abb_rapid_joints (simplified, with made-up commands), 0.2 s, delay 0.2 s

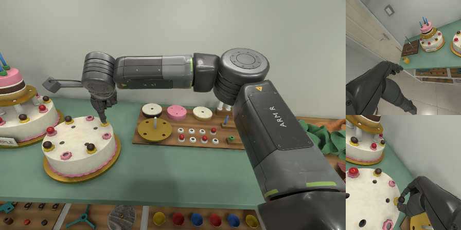R joints 117 30 -105 89 -110 72 -105, 625 -136 117, 0 0 -100, 98 -20 0, 7, tips 15 31 124, 15 63 126, 7 44 65, -10 42 58, -22 42 52. L joints 149 65 -97 94 96 -95 28, 462 373 355, 0 0 -100, -100 0 0, 96, tips 15 12 123, 21 -106 124, 4 -106 125, -13 -107 122, -28 -104 102. Torso joints 195. Base. Head -35 30. Camera 142 -50 473, 63 -50 -59, -57 -82 8
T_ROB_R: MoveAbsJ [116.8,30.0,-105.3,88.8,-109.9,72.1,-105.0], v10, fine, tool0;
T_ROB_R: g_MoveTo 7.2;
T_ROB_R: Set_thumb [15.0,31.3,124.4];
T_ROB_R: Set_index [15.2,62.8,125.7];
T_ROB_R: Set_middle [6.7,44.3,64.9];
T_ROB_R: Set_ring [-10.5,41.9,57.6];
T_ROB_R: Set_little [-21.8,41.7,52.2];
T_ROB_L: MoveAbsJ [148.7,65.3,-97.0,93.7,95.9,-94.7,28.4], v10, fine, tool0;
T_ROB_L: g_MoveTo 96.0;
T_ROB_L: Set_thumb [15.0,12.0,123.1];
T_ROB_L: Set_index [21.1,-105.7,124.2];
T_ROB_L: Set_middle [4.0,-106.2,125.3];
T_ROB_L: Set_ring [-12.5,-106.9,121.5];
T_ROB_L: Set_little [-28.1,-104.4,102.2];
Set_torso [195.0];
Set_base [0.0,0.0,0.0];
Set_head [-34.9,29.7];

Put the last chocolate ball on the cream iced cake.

T_ROB_R: MoveAbsJ [116.9,30.3,-105.3,88.9,-109.8,72.0,-105.3], v20, fine, tool0;
T_ROB_R: g_MoveTo 0.0;
T_ROB_R: Set_thumb [15.1,39.5,122.4];
T_ROB_R: Set_index [16.4,55.5,123.7];
T_ROB_R: Set_middle [6.5,44.2,65.2];
T_ROB_R: Set_ring [-10.7,42.1,57.5];
T_ROB_R: Set_little [-21.3,41.2,52.4];
Set_base [-0.2,-0.1,0.0];
